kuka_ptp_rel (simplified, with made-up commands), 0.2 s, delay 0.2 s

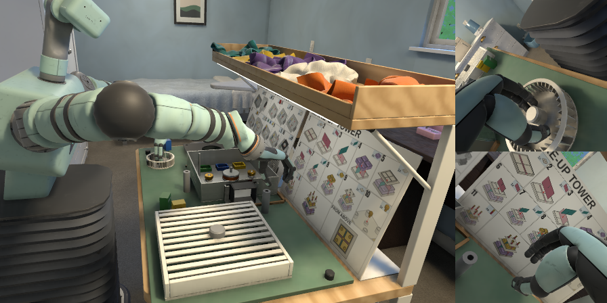R joints 112 82 -106 106 64 -47 86, 637 -295 146, 24 0 -97, 97 0 24, 33, tips 13 17 104, 17 62 105, 4 62 105. L joints 50 72 -44 126 124 -76 -29, 375 167 31, 0 0 -100, 26 97 0, 31, tips 13 -18 104, 17 -61 105, 3 -61 105. Torso joints 156. Base. Camera 296 -978 521, 27 89 -37, 96 -27 4

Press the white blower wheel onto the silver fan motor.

R: GRIP(32.9)
L: GRIP(13.9)
L: SET_thumb({thumb_x 0.6, thumb_y -5.7, thumb_z -1.9})
L: SET_index({index_x 0.0, index_y 1.2, index_z -1.4})
L: SET_middle({middle_x 0.0, middle_y 0.2, middle_z -0.9})
